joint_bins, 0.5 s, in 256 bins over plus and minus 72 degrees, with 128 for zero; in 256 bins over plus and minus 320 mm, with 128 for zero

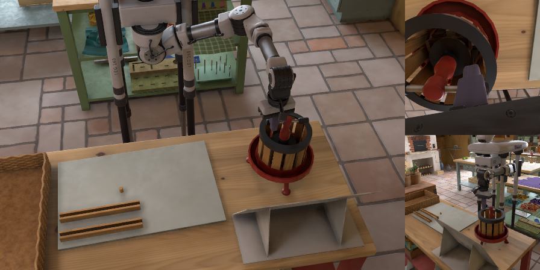R joints -87 108 87 86 73 94 -8, 651 375 263, 0 2 -100, 14 -99 -2, 0. Torso joints 677. Base. Camera 1698 -50 1439, -66 11 -74, 16 99 0

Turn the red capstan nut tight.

116 128 132 118 128 128 111 0 128 128 128 128
